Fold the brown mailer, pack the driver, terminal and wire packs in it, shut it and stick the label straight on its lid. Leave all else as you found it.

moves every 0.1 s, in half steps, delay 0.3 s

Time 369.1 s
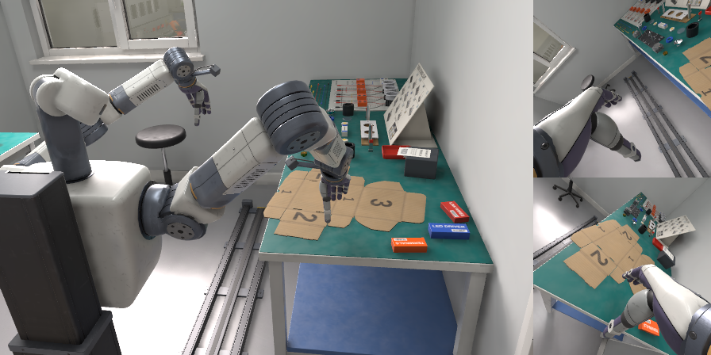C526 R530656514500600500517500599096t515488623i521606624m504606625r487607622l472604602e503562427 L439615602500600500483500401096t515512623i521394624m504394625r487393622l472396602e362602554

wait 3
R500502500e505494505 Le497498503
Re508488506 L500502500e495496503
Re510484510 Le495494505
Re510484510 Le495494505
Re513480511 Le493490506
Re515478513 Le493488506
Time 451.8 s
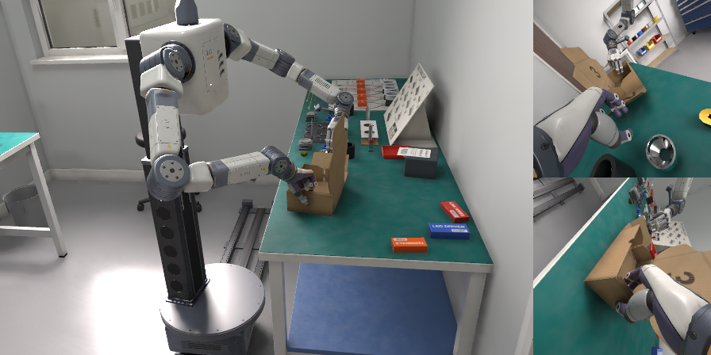C526 R520681568541590486532500595011t513536622i522562624m504561623r490543556l478542551e427625508 L553678663487592463530539587032t515477624i524429626m506429625r490460566l479461560e508605735

L502516498498500500500
L502510498
hold
Rt508526489i499484493m501484491 L502502500
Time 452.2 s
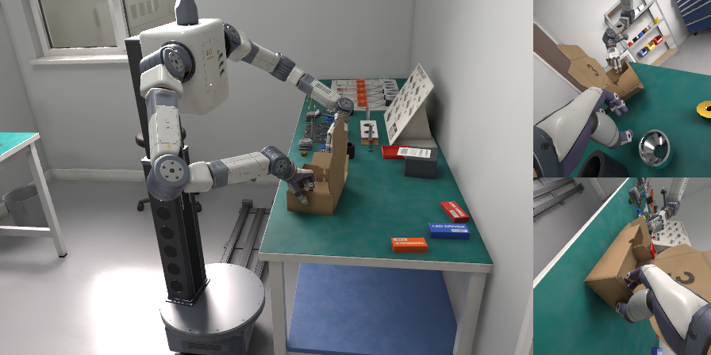C526 R520681568541590486532500595011t513536622i522562624m504561623r490543556l478542551e427625508 L553683662487591461530542586034t515478624i524429626m506428625r490460566l479461560e509609732

hold
hold
hold
hold
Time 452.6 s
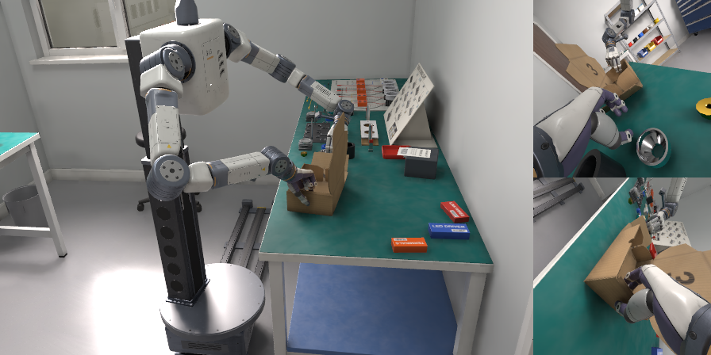C526 R520681568541590486532500595011t513536622i523562624m504561623r490543556l478542551e427625508 L553684662487591460530542586034t515478624i524428626m506428625r490460566l479461560e509610732

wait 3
L497498488
L493498477
L487498460
L484498450e507498494
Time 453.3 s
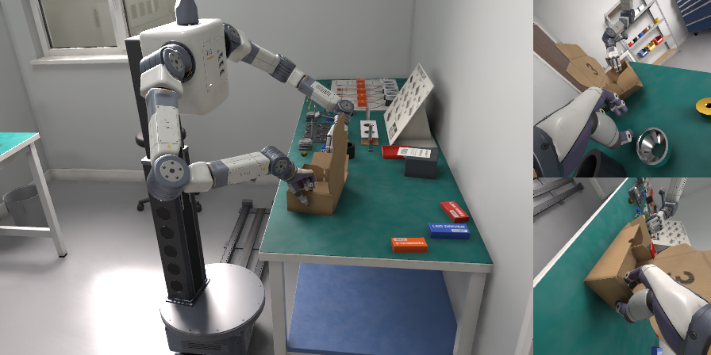C526 R520681568541590486533500594010t514536622i524562624m505561623r490543556l478542551e427625509 L553684662487591460529542586034t515478624i524428626m506428625r490460566l479461560e509610732

L483498444
L483498444498500500500
L485498452493500504500
L487494460485500506500
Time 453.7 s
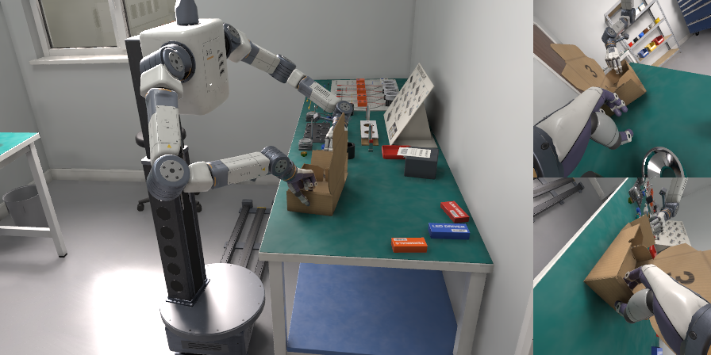C526 R520681568541590486533500594010t514536622i524562624m505560623r490543556l478542551e427625509 L550683654487591460529542586034t515478624i524428626m506428625r490460566l479461560e509610731

L491492469477500507500m501499501
L491488471473500508500m501497501
L491482471470500511500e485538479
L488476468470500511500m500495501e481542478
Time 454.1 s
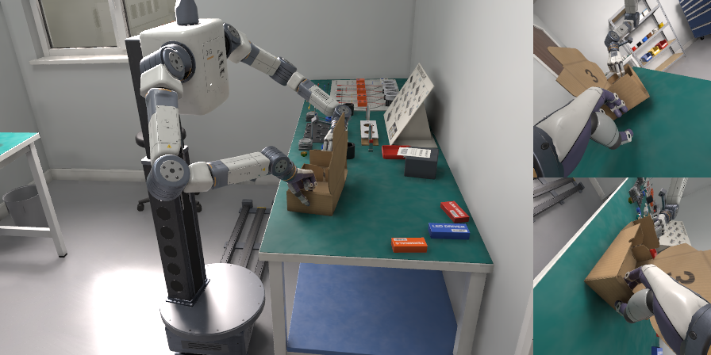C526 R520681568541590486533500594009t514536622i524561623m505560623r490543556l478542551e427625509 L547682645484587454528549583033t515478624i524428626m506431624r490460566l479461560e509612729

L487474462477500507500m500495501e479538482
L486472456485502506500i501496501m500495502e482532484
L485470454490502502500i501495501m500496501e485524489
L485470454494500501500m500497501
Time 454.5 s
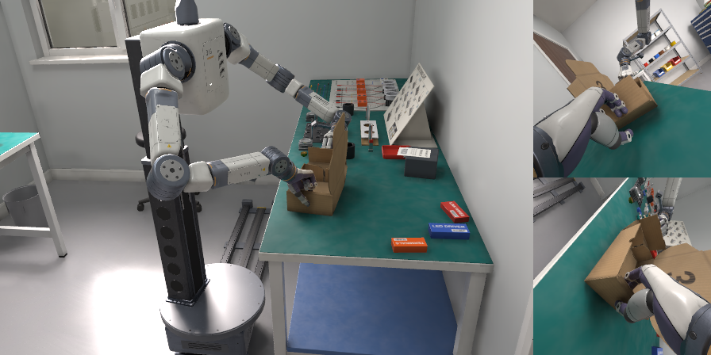C526 R520681568541590486533500594008t514537622i524561623m505559623r490543556l478542551e427625509 L545677640479575437524566571032t515478624i523431625m507430625r490460566l479461560e506619725

L485470452496500499500
L482478451494500499500
L482490451495500495500
L485498454500500490500m499500500
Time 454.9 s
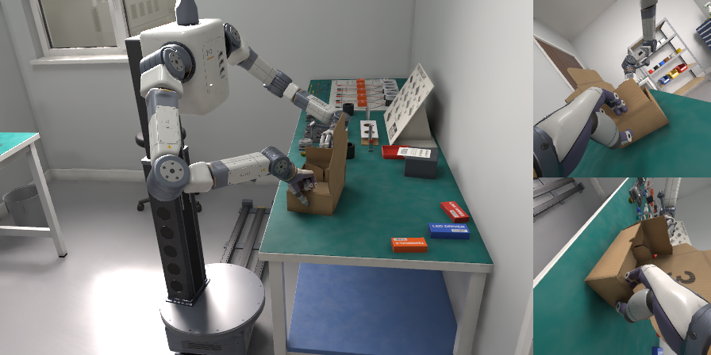C526 R520681568541590486533500594008t514537622i524561623m505559622r490543556l478542551e427625509 L542671630477571433523571567035t515478624i524428626m507426626r490460566l479461560e504624723

L489502461509498484500m500501500
L491506469518498479500i499500500
L491508479526496478500m500502499
Ri497485493m500485492 L493510485530496477500i500501500
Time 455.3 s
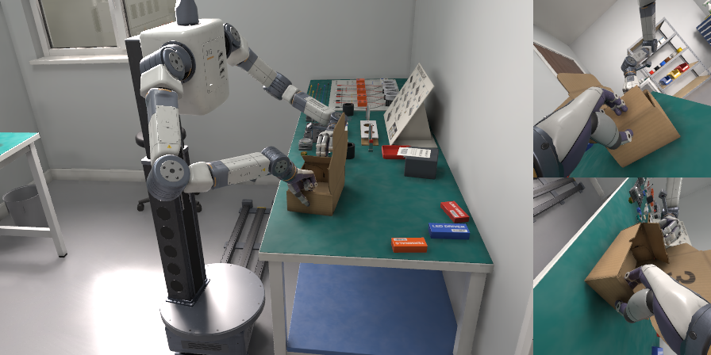C526 R520681568541590486533500594008t514537622i524561623m505559622r490543556l478542551e427625509 L539669621480570432527571565036t515478624i524427626m506426626r490460566l479461560e503626721

L493512489529494475500e521462520
L493514489531494472500e524460517
L494516491531492472500i500501500
L494516491529492473500
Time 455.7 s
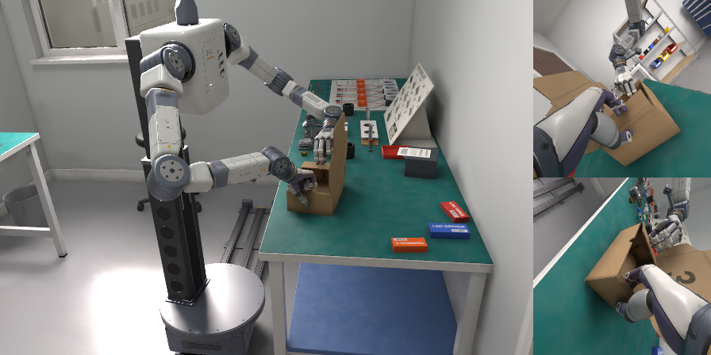C526 R520681568541590486533500594008t514537622i523560623m506559622r490543556l478542551e427625509 L538670618494583445535554577035t515478624i523427626m506428625r490460566l479461560e505622723

L496518491526490471500
L496520493526490471500t501499500
L496522493526488471500i500502499
L496520493526488471500
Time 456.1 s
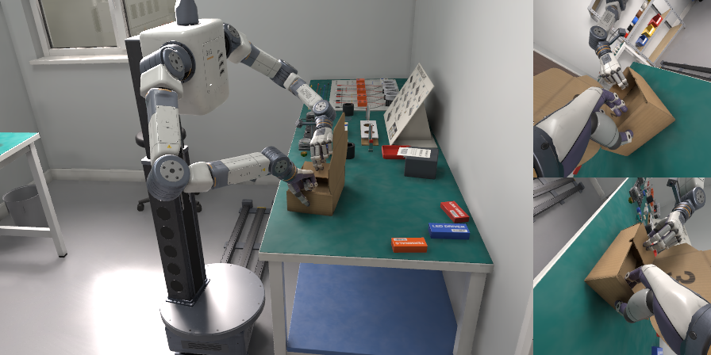C526 R520681568541590486533500594008t514537622i523560623m507559622r490543556l478542551e427625509 L537673617514592462538530587036t515479624i524428626m506428625r490460566l479461560e510614726

L499518494521490477500
L501514496516492482500i500499500
Lt501493499i500501500m500502499r500500499l500500499
Lt501489498i500503500m500504499r500500497l501500497
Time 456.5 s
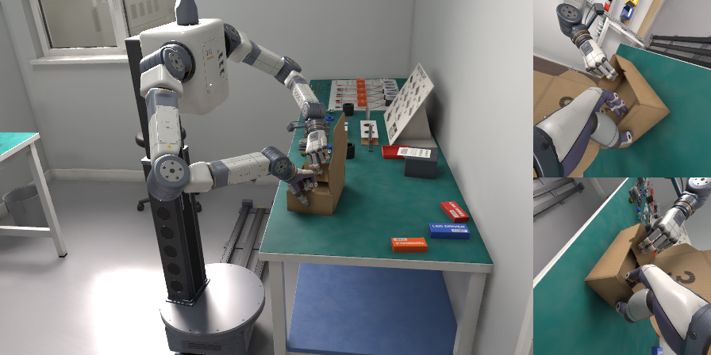C526 R520681568541590486533500594008t514537622i523560622m507559622r490543556l478542551e427625509 L537677616534592480535507593036t515479624i523429625m506428625r490460566l479461560e514611724

Lt501487498i500505500m500505499
L502504500r500500497
Lt501491499r500500497l501500498
L502502498t501494499i499501499m500499500l501500498
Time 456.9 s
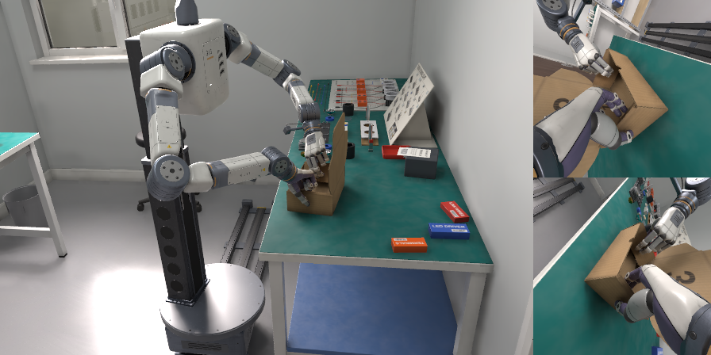C526 R520681568541590486533500594008t514537622i523560622m507559622r490543556l478542551e427625509 L537678616540591486533500594033t515478624i524429625m506431624r490460564l479461558e513614722

L502502498500500500500t501496500m500498501r500500497l500500498
Lt502487497i499505499m500502499r500499498l500499498
L502504500t503474492i499512497m500509497
L503506503t505461484i498519495m499515494r500499498
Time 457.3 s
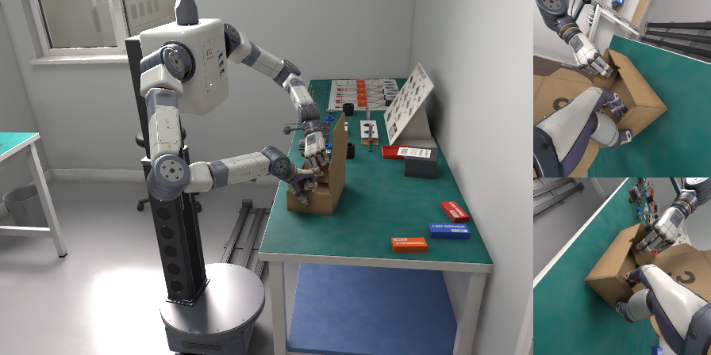C526 R520681568541590486533500594008t514537622i523560622m507559622r490543556l478542551e427625509 L537678616540591486533500594030t515477624i523430625m506433624r490460561l479461555e513614723

L501508506l500499498
L498510502t505464485i499514496m500511496r500499498
L498510502t505467486m500512496r500499498
L498512502i499514495m500512495l500499499
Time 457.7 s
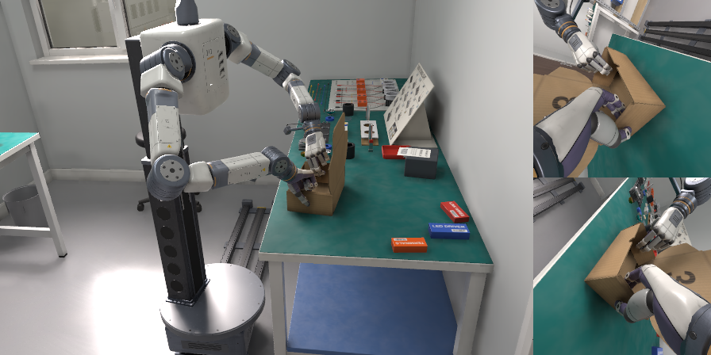C526 R520681568541590486533500594008t514536622i523560622m507559622r490543556l478542551e427625509 L538679618540590487532500595016t515470623i522438623m506440622r490459559l479460554e513614723

L498516502m499513494r499499499
L498518502r499499499
L498520500t506471487i498514495l500500499
L498520500
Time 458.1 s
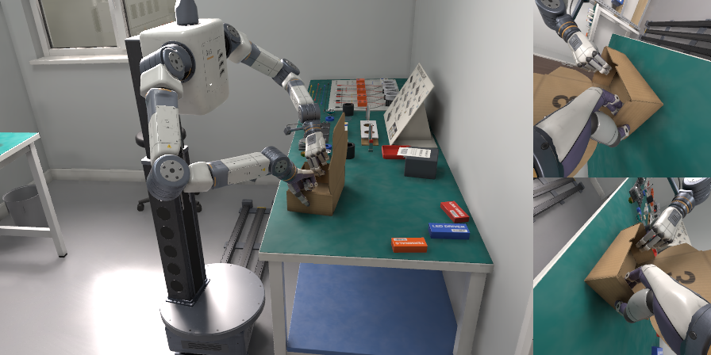C526 R520681568541590486533500594008t514537622i523560622m507559622r490543556l478542551e427625509 L538679618541590486533500595012t514466622i523438624m506440623r490458557l478458552e512614724

Rt508526489i498487494 Lt507471486i498513495m500510495r500499499
hold
hold
hold
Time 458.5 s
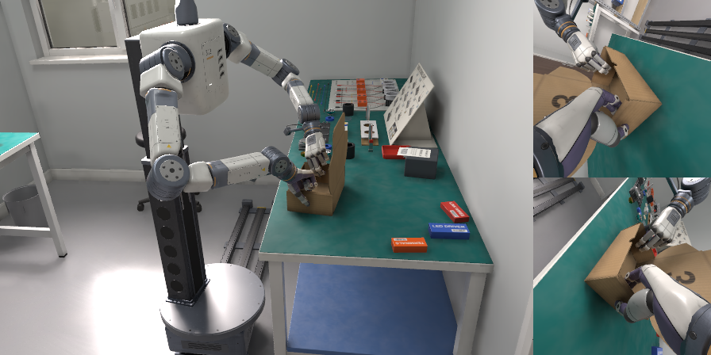C526 R520681568541590486533500594008t514537622i523560622m507559622r490543556l478542551e427625509 L538680619541590485533500595010t512465621i523439624m505441622r490458556l478458551e512614724

hold
R498512498 L500518502
R497514495 L501520506
R493514489 L503520512
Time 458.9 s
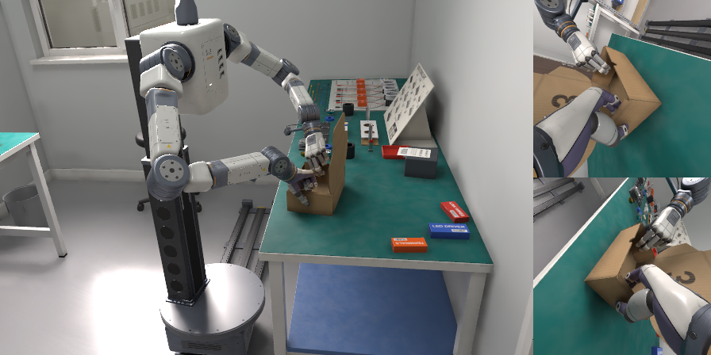C526 R520681568541590486533500594008t514537622i522560622m507559622r490543556l478542551e427625509 L538680619541590485532500595009t512464621i522439624m505440622r490457556l478458551e512614725

R492516483 L504522516
R491516478t508523490m498484491 L507522521t507475489i499514495m500512495
R490516476t508520491i499485494m498482491 L507520523t507478490i499516494m500513494
R491516478t507518492i499483493m497481489 L505520521t507481492m500515493
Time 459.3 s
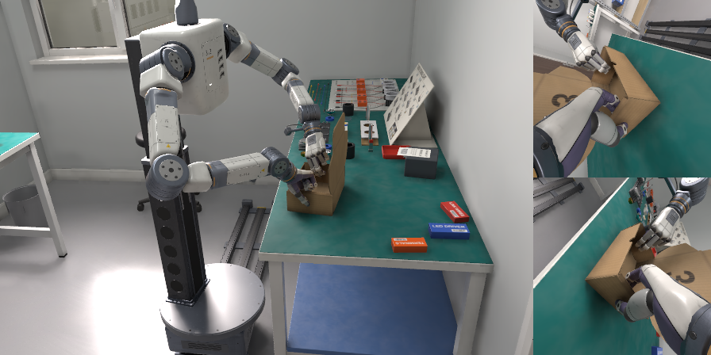C526 R520681567541590486533500595006t514539622i522561623m507560623r490543556l478542551e427625508 L538680620541590485533501594007t512461620i522438624m505439623r490457556l478458551e512613725

R491514479t505522487i499488496m496486494 L504518518t507485493i497517493m500517492
Lt507482491i497515494m500514494
R492512481 L504516518
Rm500484493
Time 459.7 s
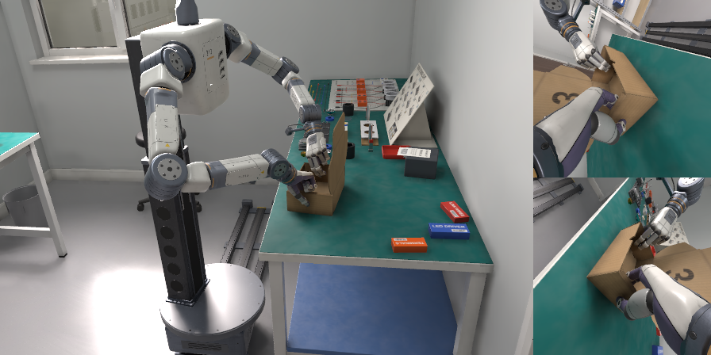C526 R520681566541590488532498595003t515544620i524562623m507562623r490543556l478542551e426624507 L539681621540590484533502594003t512455618i524437624m506437623r490457556l478458551e512612726

Rt506520489
Lt506484492i498517494
hold
hold
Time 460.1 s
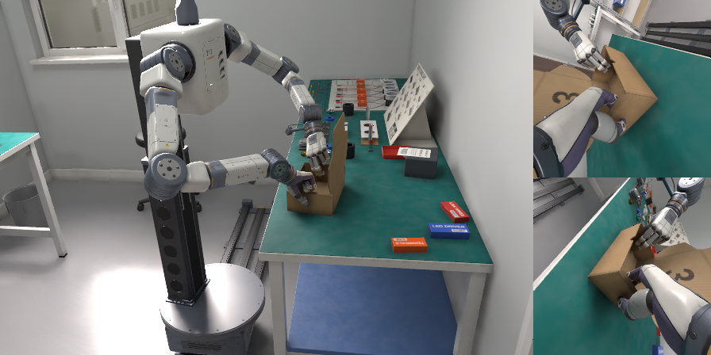C526 R520681566541590487532499595003t513546619i523564624m506564624r490544556l478542551e426623507 L539681621540590484533502594003t512454618i523436625m507436623r490457556l478458551e512612727

R493516485 L503518514
R495518487 L501522512
R495524489 L500528510
R496530491 L499534506
R497536495 L499538504
R497540497 L498542502
R498544498 L500544500
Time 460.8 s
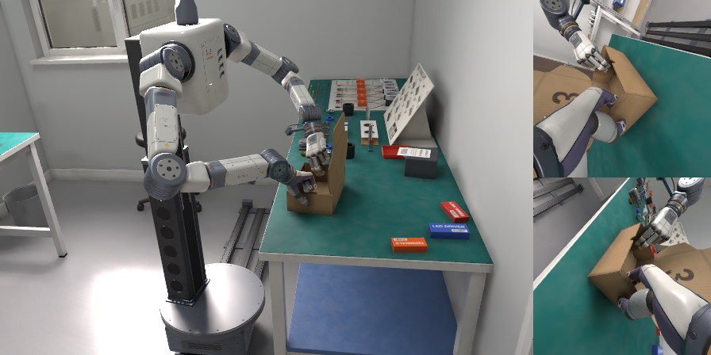C526 R520681566542590487532499595003t514545619i523564624m507564624r490544556l478542551e426624507 L539681621541590484533502594003t512454618i523436624m507436623r490457556l478458551e511612726

R498546500 L500546500
R498546502 L500544498t508479490i499512496m499511496
R499548504 L500544498
R501548504 L499544496
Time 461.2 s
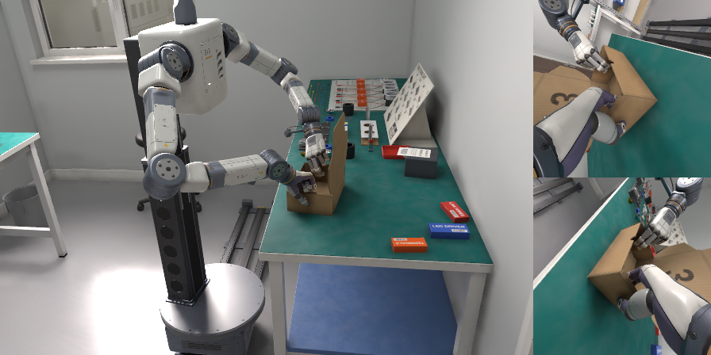C526 R520682566543590487533498595003t513544620i523562623m507562623r490544555l478542551e426624508 L538682620542589483533502594003t511458619i522440623m506440622r490457556l478458551e511613725

R501546506 L499544494
R501546506
R501546506 L499544496
hold
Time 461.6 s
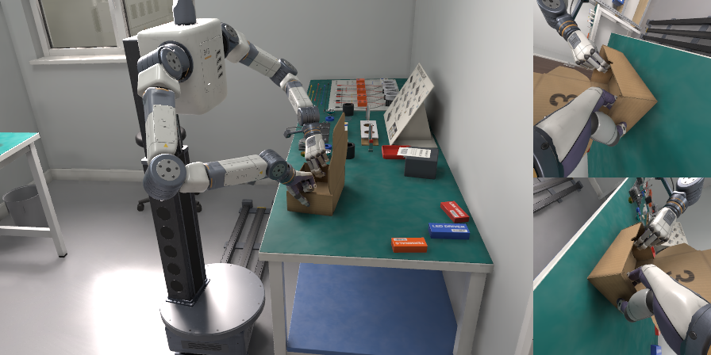C526 R520682567543589487533498594003t512541620i522559622m507560622r490543554l478541551e426625508 L538682620542589484532502595003t510460620i522442623m506442621r490457555l478458551e511614725

R501546504
hold
R501546504
hold
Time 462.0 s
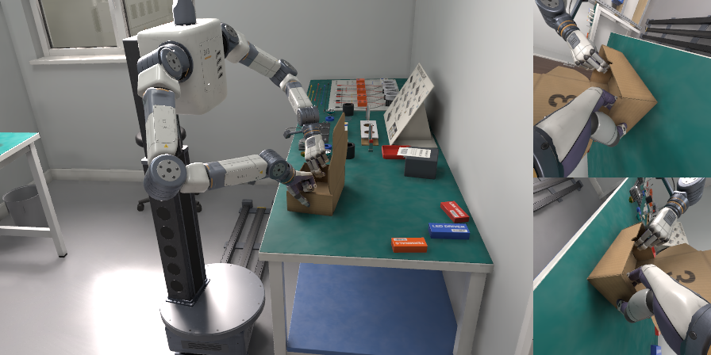C526 R520682567543589486533499594003t512540621i522558622m506558622r490543554l478541551e426625509 L538682620543589484532501595003t510462620i522444622m506443621r490457554l478458550e511615724

L499542496
hold
Rt506520491i500496499m499493497 Lt508481492i500504498m500504499
Rt505513496i500500501m499497499l500501499 L500542498t507488497i501500500m500500501
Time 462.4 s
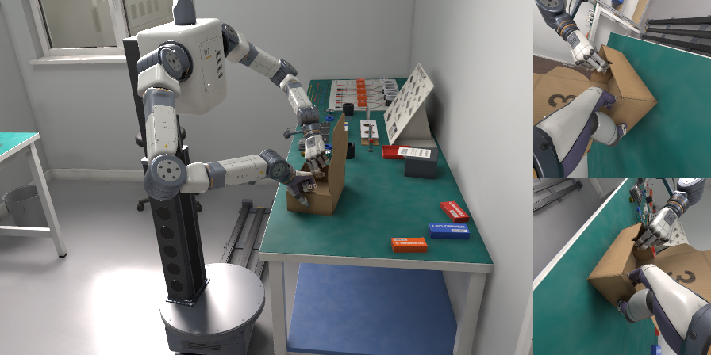C526 R520682567543589486533499594003t512540621i522558622m506558622r490543554l478541551e426625509 L538682620543589484532501595003t510462620i522444622m506443621r490457554l478458550e511615724

R500546502t504507498i500503501m500499500 Lt506493499i501498501m500497502
Rt504504500i500504502m500501501 L500542500t506496500i501496502m500496502
Rt503503499i501505501m500502501 L501540504t505497500i500495502m500495502
R497542497t503502500i501504501m500503501l501500501 Lt504498500i500495501m500496501
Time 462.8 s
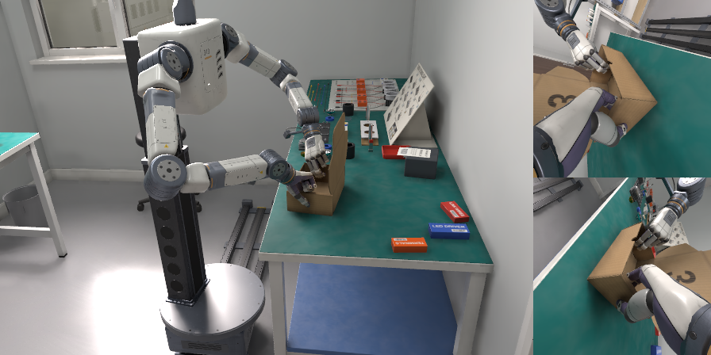C526 R520682567543589486533499594004t512539621i523558622m506558622r490543554l478542551e426625509 L538682619543589484532501595004t510463621i522444622m506443621r490457554l478458550e511615724

R497542495t503502500i501503501m500503501 Lt503499500m500497501
Rt502501500i500502501 L504538507t503495499i500502500m500502500
Rt502503500i500500501m500499501r500500503l500499501 L502538508t502495499r500500503
R497542497i500499500r500500504 L501538506t502496499m500502500l501500501
